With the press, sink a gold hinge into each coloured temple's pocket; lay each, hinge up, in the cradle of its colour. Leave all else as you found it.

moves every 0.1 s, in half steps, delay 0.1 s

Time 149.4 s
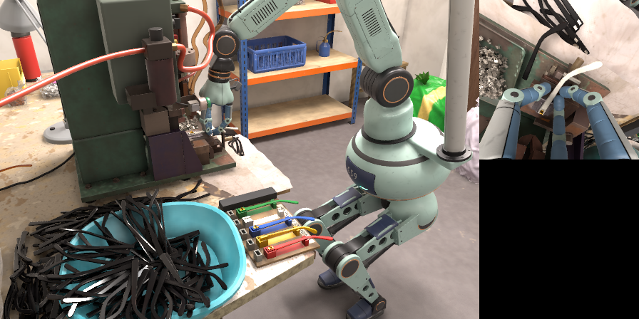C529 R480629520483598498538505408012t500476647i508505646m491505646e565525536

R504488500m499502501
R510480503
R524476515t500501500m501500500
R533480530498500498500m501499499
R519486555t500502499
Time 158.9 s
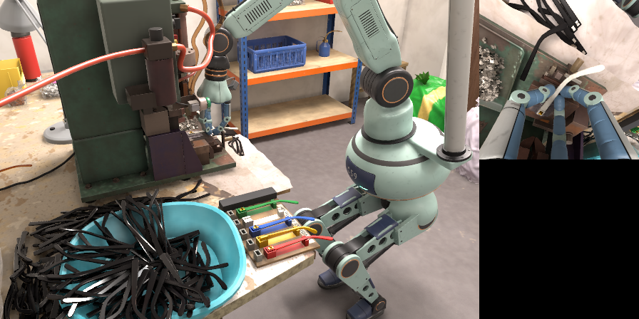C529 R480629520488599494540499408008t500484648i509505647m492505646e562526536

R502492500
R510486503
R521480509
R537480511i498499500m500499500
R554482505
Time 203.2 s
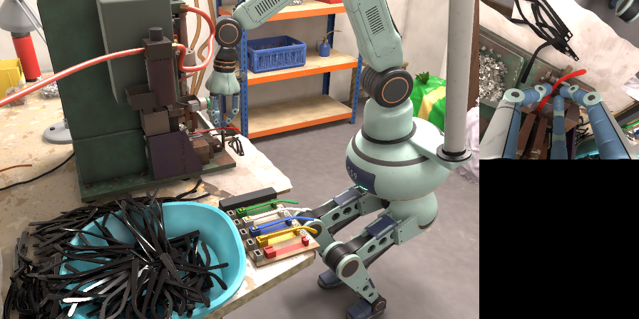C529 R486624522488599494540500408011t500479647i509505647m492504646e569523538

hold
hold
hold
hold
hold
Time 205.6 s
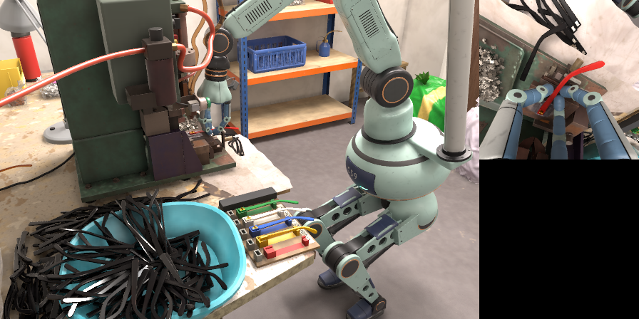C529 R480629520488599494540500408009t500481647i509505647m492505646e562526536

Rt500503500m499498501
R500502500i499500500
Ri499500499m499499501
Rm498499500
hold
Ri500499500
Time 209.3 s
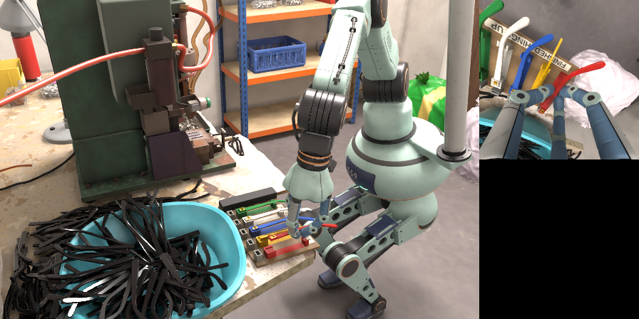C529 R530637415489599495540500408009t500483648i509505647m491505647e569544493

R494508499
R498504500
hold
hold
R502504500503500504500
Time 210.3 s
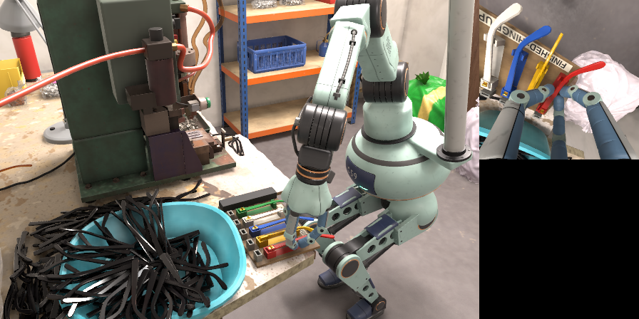C529 R529642414488599499540504409009t500483648i509505647m491505647e568548489

R498504500
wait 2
Rt500498500i500501500m501500500
hold
Rt500498500i501501500m502500500
Rt500498500i500500499
Rt500498500m500500499
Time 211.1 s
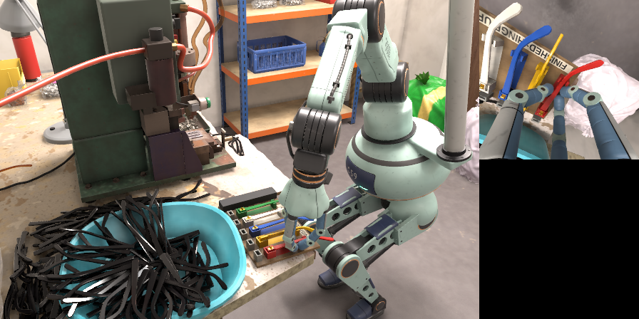C529 R529643414491600501540504409010t500481648i509505647m492505647e567550488

Rm499500500
Rt500498499
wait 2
R500500498t500501499i500500501
R500498496
R499490496
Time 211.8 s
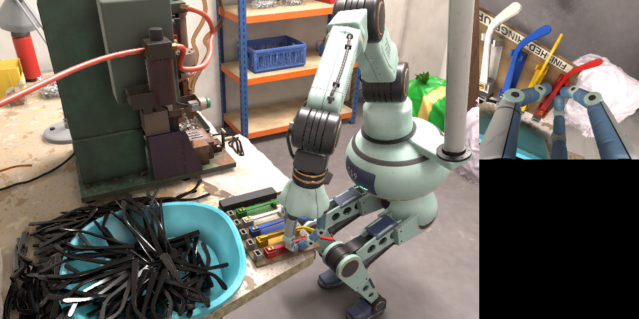C529 R529643414491600501540504409011t500478647i509505647m492505647e567550488

R498482498
R498476504
R495476509500500496500
R485478524499502492500
R479484536499502490500
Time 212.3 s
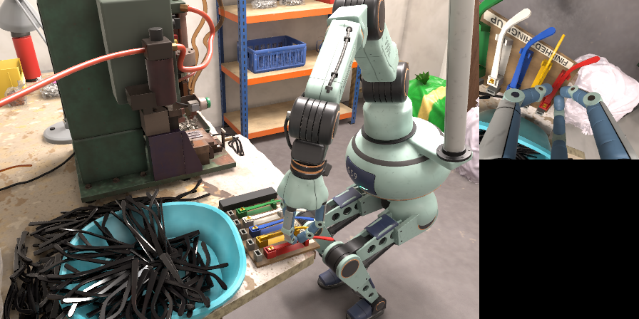C529 R528638415493600501540503409011t500479647i508505647m492505647e567548489

R479490538499500490500
R484494528501500492500
R492496515
R498498504500500498500
hold
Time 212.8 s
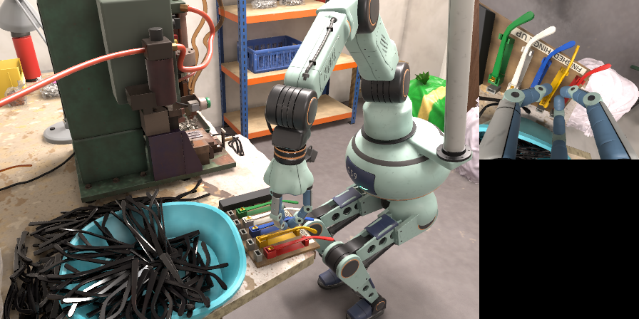C529 R524635422500600500540501408011t500479647i508505647m492505647e564546494

hold
R500510498
R500520498
R500524496
R502524496
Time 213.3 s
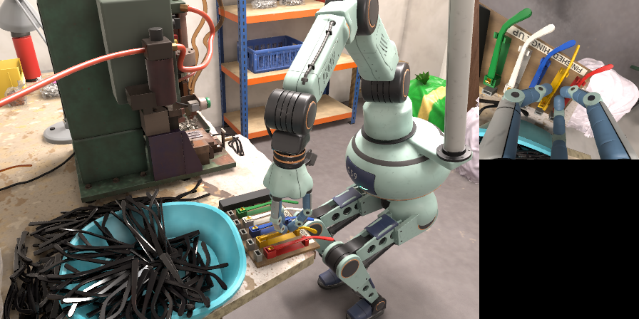C529 R524638421500600500540500408011t500479647i508505647m492505647e564546493

R502520498
R500518500
R498510502
R498504504
hold
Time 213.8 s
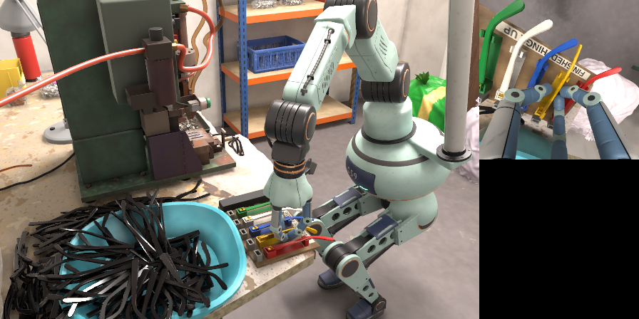C529 R524643421500600500540500408011t500479647i508505647m492505647e563548492

hold
hold
Rt500503500
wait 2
Rt500503500
hold
Rt500503500
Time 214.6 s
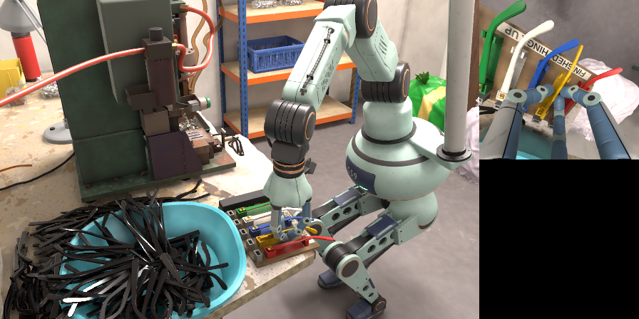C529 R524643422500600500540500408009t500482646i508505647m492505647e563548492

Rt500503500
Rt500503500
Rt500504499
Rt500504499
Rt500504499
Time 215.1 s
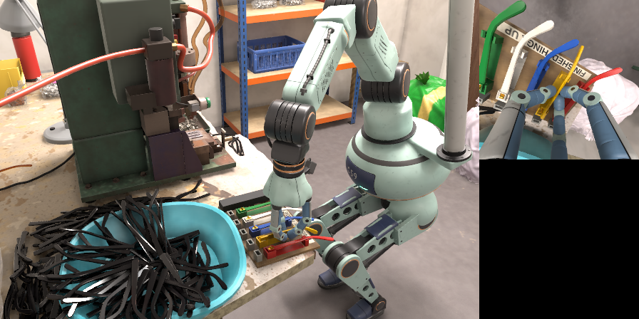C529 R524643422500600500540500408006t500486646i508505647m492505647e563548492

Rt500504499
R500498500
R500492500i500499499m500499499
R500484500i501499499m500498499
R500474500i501498499
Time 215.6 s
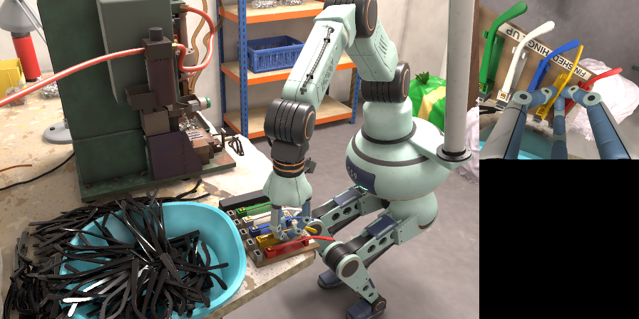C529 R524642422500600500540500408005t500488647i508506647m491506647e563548493

R500466500m500497500
R500462500i500497500
R500466500
R500480500
hold
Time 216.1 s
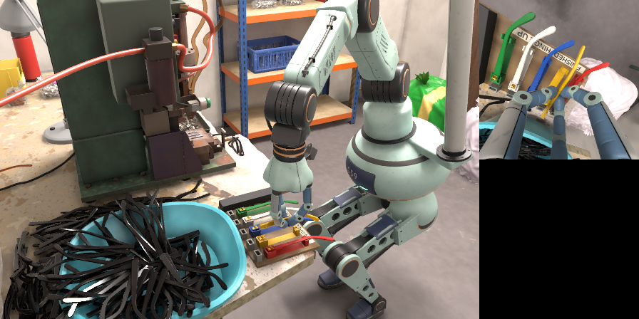C529 R524633422500600500540500408005t500488647i509505647m491505647e564545494

hold
hold
R494498513496506500500
R488498529492514499500
R479496554488524497500
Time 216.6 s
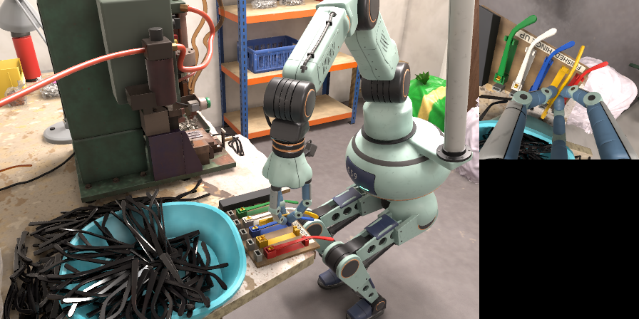C529 R524632423500600498537498407005t500488647i509505647m491505647e564544496

R473496573482532496500
R470494583480536496500
R469494587478538495500
R467496587478538497500
R467494587480538498500
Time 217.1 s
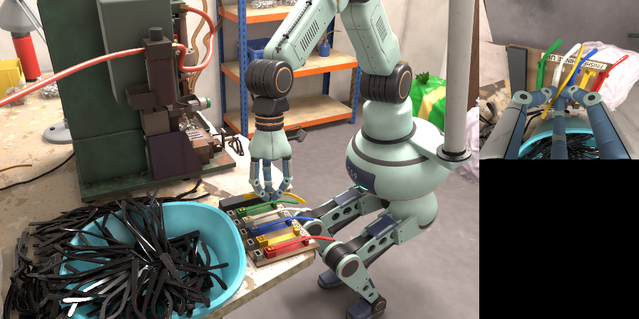C529 R516631443501598480506480402005t500488647i509505647m491505647e565532513

R467494589480540496500
R469496585480538496500
R469496585480538496500
R469496585480538496500
R468498583480538498500
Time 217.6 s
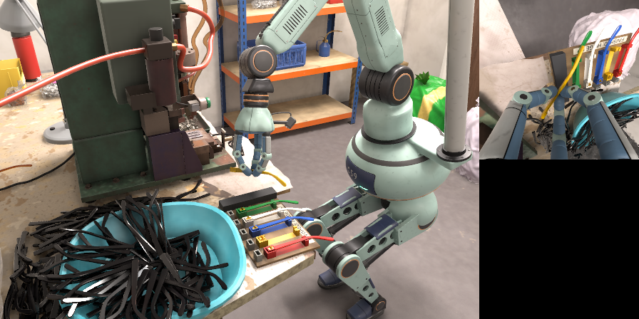C529 R507630466494593463470462412005t500488647i509505647m491505647e570524529

R471502575482534498500
R477514554486524498500
R482530532492516499500
R488542513
R492546499
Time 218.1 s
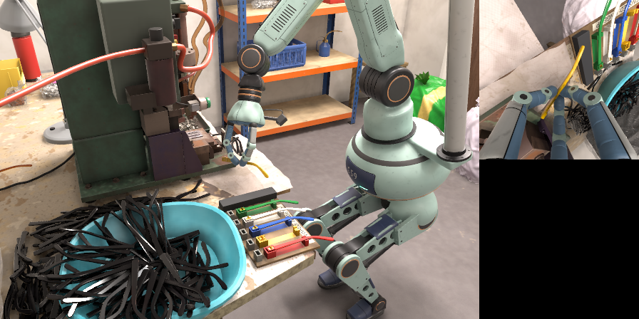C529 R500634481485587453450453428005t500488647i509505647m491505647e572522534

R492542497500500500500
R494536497
R498526498
R500516498
R500510500
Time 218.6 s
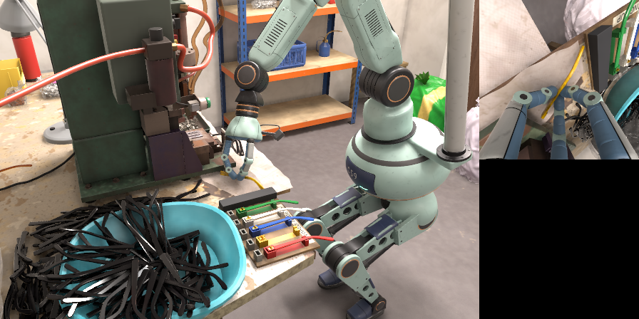C529 R499643480485587453450453428005t500488647i509505647m491505647e565526531

hold
R500502500
hold
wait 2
Rt500498500i499500500m500500499
hold
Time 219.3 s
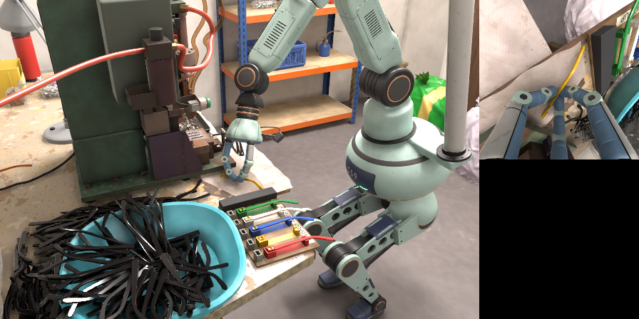C529 R499644480485587453450453428005t500488647i509505647m491505647e564526531

Rt500498500
Rt500498500
Rt500498500i500499500m500500501
Rt500498500
Rt500498500i501500500
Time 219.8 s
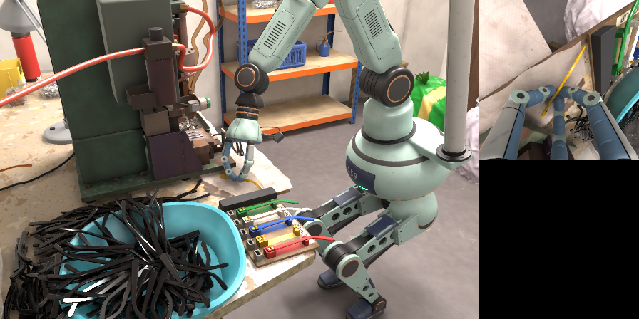C529 R499644480485587453450453428007t500484647i508505647m491505647e564526531

Rt500498500
Rt500497500
hold
hold
R500496502t500497500
R501492504
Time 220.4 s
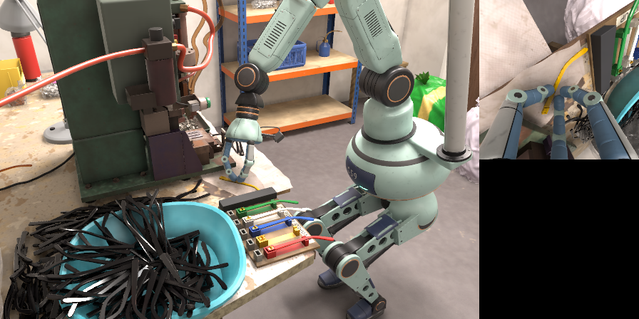C529 R499644480485587453450453428009t500482646i509505647m491505647e564526531

R501484506t500497500
R503478508
R501470506
R502462502
R500466500
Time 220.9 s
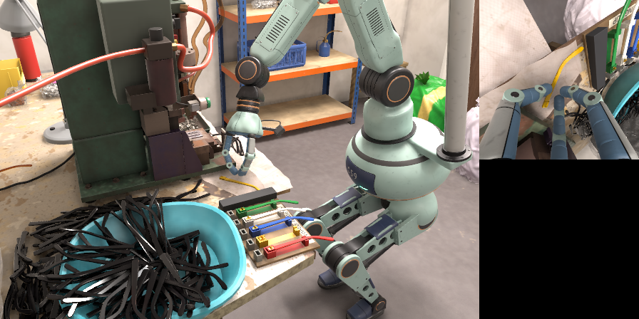C529 R499639482485587453450452428011t500479646i509505647m491505647e567524533

R500476500
R500488500
hold
R500500500
hold
Rt500497501
hold
Rt500497500
hold
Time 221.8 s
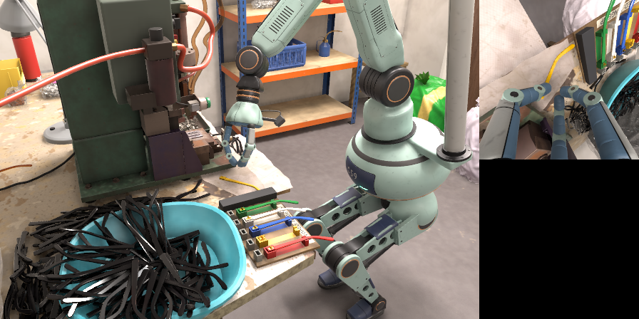C529 R499634482485587453450453428013t500476647i509505647m491505647e570523534

hold
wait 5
R503500490506490501500
R507498479512478501500
R511498463522460505500
R516498450531446508500
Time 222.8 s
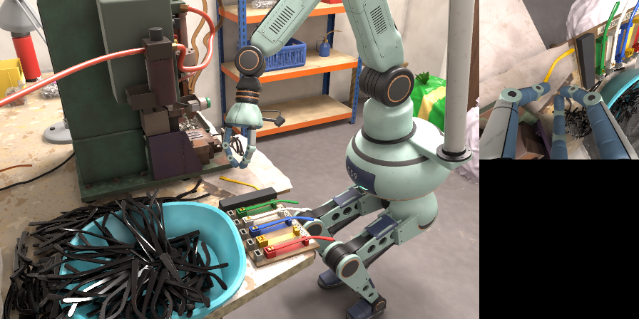C529 R501634479489590457459457419014t500475647i509505647m491505647e570523533

R519496442535440508500
R520496438537436509500
R520496438537436509500
R520496438537436509500
R522498438537434511500
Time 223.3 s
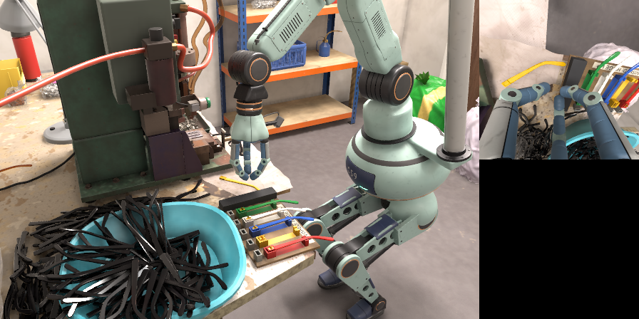C529 R506633464499599487516487402014t500475647i509505647m491505647e565528523

R522498438535434510500
R520500438529434514500
R518502438522432515500
R515502441514430518500
R513502441508428519500
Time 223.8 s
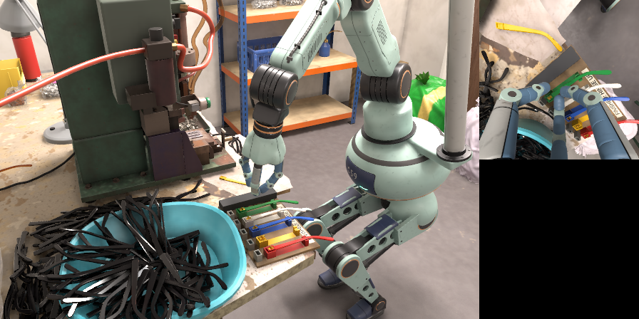C529 R511633448486598510571517432014t500475647i509505647m491505647e564535508

R513502441505428521500
R513504441504428521500
R511504443504428521500
R511504445504428519500
R511506443504430519500
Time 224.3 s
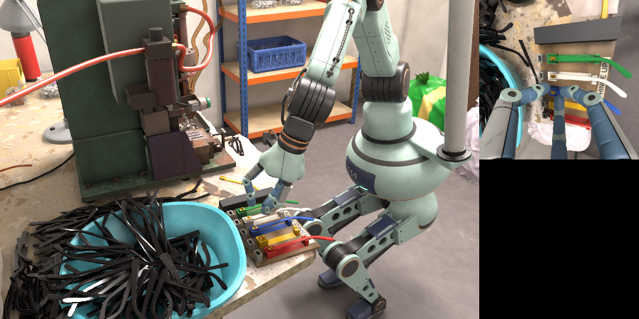C529 R514634431464593498593536492014t500475647i509505647m491505647e569536503

R510508449504434519500
R507516463502450514500
R503524476501468508500
R501524488500486504500
R500518496500496502500
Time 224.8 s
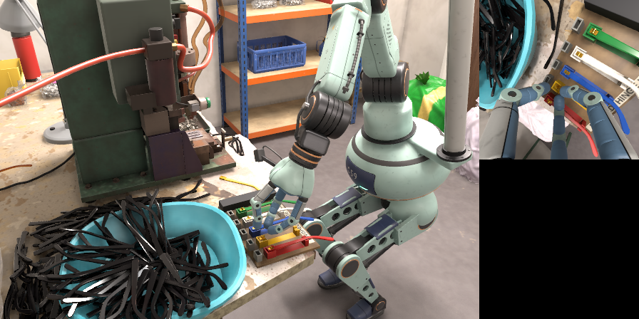C529 R515638420458589482582546535014t500475647i509505647m491505647e570537501

R500510500
hold
hold
hold
R502506500
R502512500
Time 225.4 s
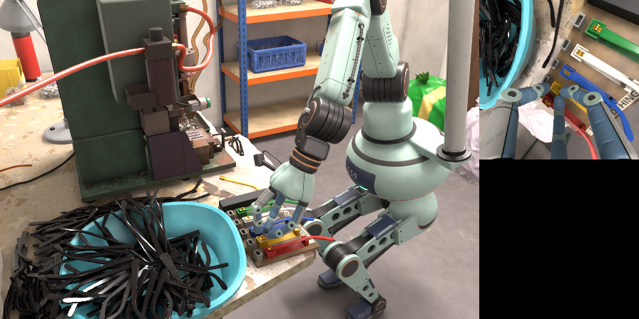C529 R515640420457588481581547535014t500475647i509505647m491505647e570537500

R502514500
R500514502
R500512500
R500508500
hold
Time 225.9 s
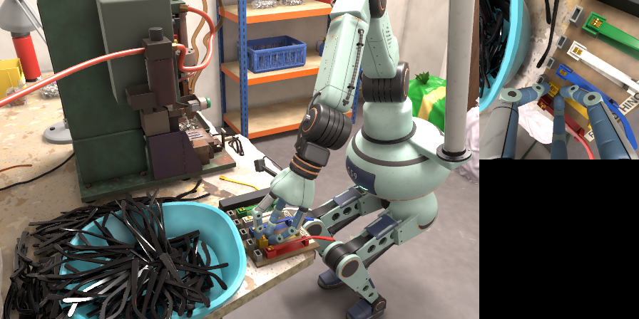C529 R516643420457588482581547535014t500475647i509505647m491505647e569539499

hold
R500496500
R500492500
R500484500
R500476500498502500500
R502472502497514496500
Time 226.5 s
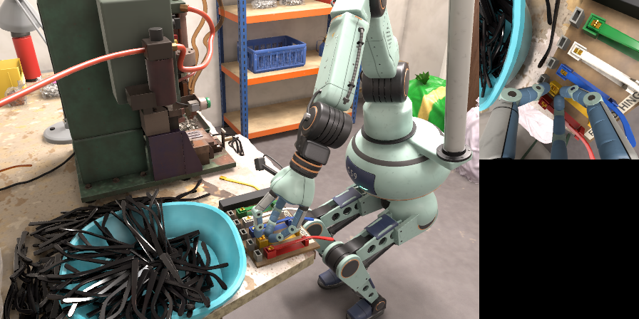C529 R516641420457588481581547535014t500475647i509505647m491505647e570538499

R505472507495528491500
R507484509490544487500
R507492511486560482500
R508498513487568478500
R508500513487566478500
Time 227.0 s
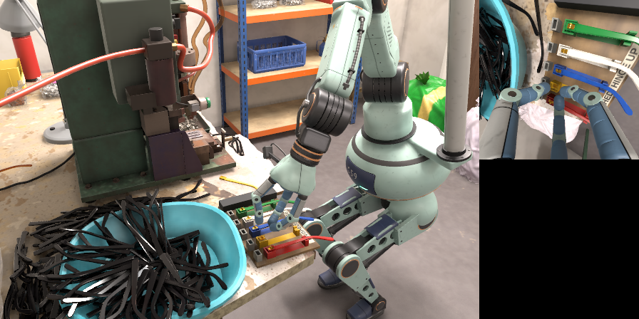C529 R517636423461591488592540503014t500475647i509505647m491505647e570537500

R508500515486568480500
R508498515486568480500
R508498515485568478500
R508498515485566478500
R508498515487568478500
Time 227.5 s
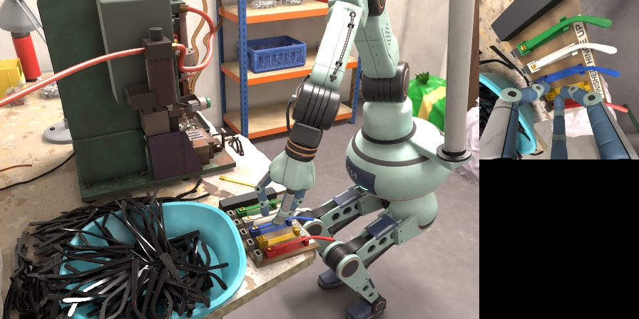C529 R520636427475597496580518442014t500475647i509505647m491505647e569538500

R506500515488564480500
R505508511490550485500
R505514509491534489500
R501518504497518496500
R500516500
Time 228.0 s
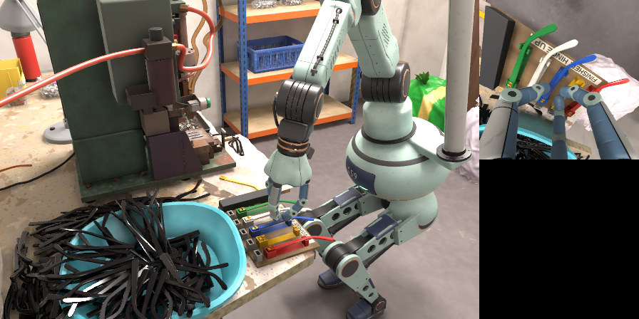C529 R522637430489599495541500409014t500475647i509505647m491505647e567538502

R500512500
hold
R500500500
hold
hold
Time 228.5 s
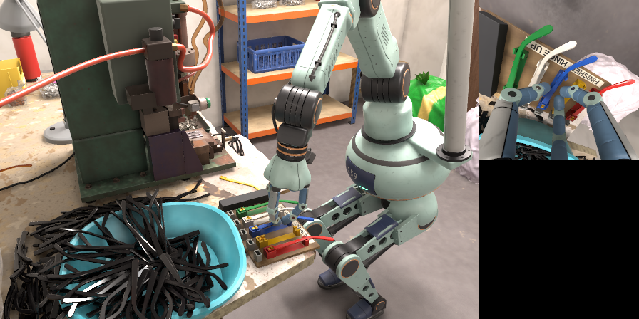C529 R522640430489599495539500408014t500475647i509505647m491505647e566538501

hold
R500506502
R500512502500498498500
R500516502
R500514500
R502510500
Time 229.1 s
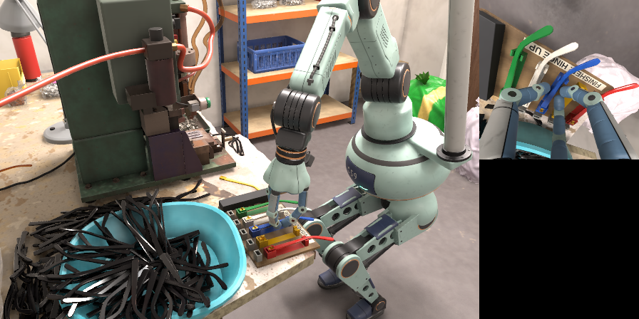C529 R522642430490599495540500408014t500475647i509505647m491505647e566539501

R502504502
hold
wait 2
Rt500502501
Rt500503500
Rt500503500
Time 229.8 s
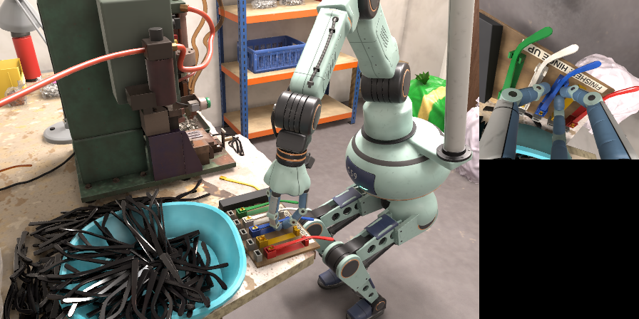C529 R522643431489599495540500408013t500476647i509505647m491505647e565539501

Rt500503500
Rt500503500
Rt500503500
Rt500503500
Rt500503500
Rt500503500
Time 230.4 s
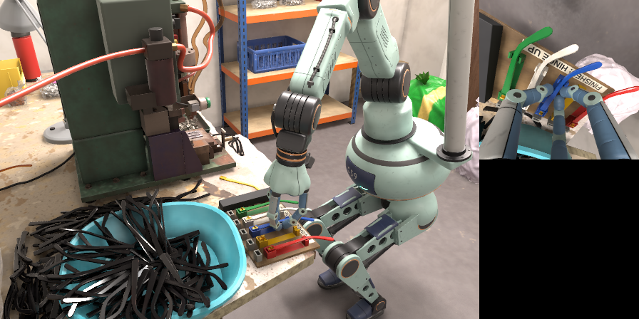C529 R522643431489599495540500408010t500481647i509505647m491505647e565539501

Rt500503500
hold
Rt500503500i500499500
Ri499499500m499499500
R500496500m498499500
R502490500t500503499i499498499
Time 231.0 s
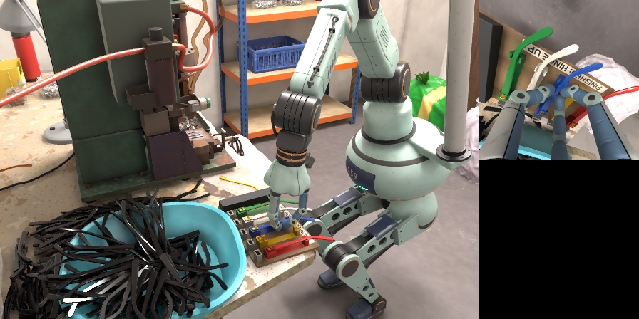C529 R522643431489599495540500408008t500484648i509505647m491506647e565539501

R506480503m498498500
R509470509i500498499m499498499
R507464529
R502466553
R491470575
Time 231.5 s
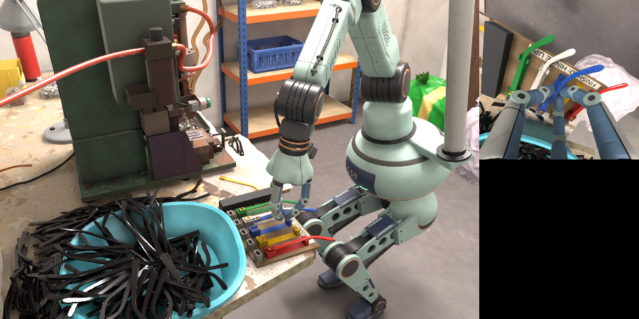C529 R524637434489599495540500408009t500484648i508505646m490505647e568535505

R483474591500500500500
R478478598
R478478600500500500500
R478478598
R478478600
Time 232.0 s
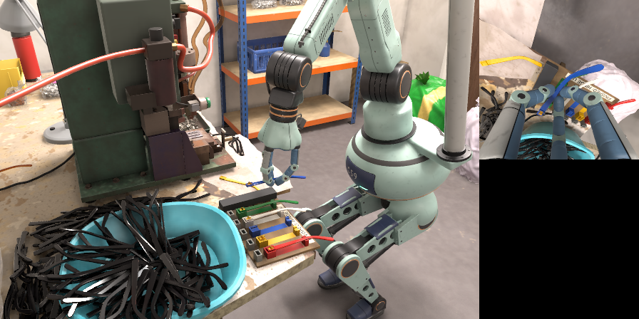C529 R519630457489599494540499408009t500484648i508505646m490505647e572525521

R476480598
R474482600502500502500
R470488597
R464492594
R460496594
